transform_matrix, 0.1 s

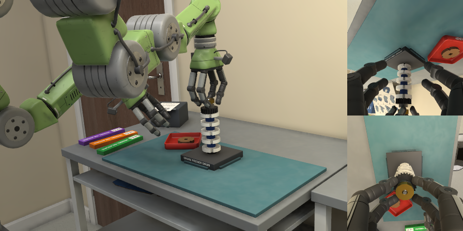R 586 4 1067, 0 0 -100, -100 2 0, 24, tips 19 -20 146, 18 20 147, -18 19 147, -18 -20 146. L 488 101 1009, 44 -43 -79, 69 72 0, 65, tips 18 40 146, 18 -40 147, -18 -40 147, -18 40 147. Base. Camera -279 -789 1353, 65 71 -27, 72 -69 -7
right matrix: -0.021 -1.000 -0.004 0.586 -1.000 0.021 -0.001 0.004 0.001 0.004 -1.000 1.067; gripper: 0.024; thumb: 0.019 -0.020 0.146; index: 0.018 0.020 0.147; middle: -0.018 0.019 0.147; ring: -0.018 -0.020 0.146
left matrix: -0.568 0.693 0.444 0.488 0.545 0.721 -0.429 0.101 -0.617 -0.002 -0.787 1.009; gripper: 0.065; thumb: 0.018 0.040 0.146; index: 0.018 -0.040 0.147; middle: -0.018 -0.040 0.147; ring: -0.018 0.040 0.147
base: 0.000 0.000 0.000

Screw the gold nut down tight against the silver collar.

right matrix: 0.454 -0.891 -0.003 0.586 -0.891 -0.454 -0.004 0.004 0.002 0.004 -1.000 1.067; index: 0.018 0.021 0.147; middle: -0.018 0.020 0.147
left matrix: -0.568 0.694 0.443 0.488 0.546 0.720 -0.428 0.101 -0.616 -0.001 -0.788 1.009; thumb: 0.018 0.041 0.146; middle: -0.018 -0.039 0.147
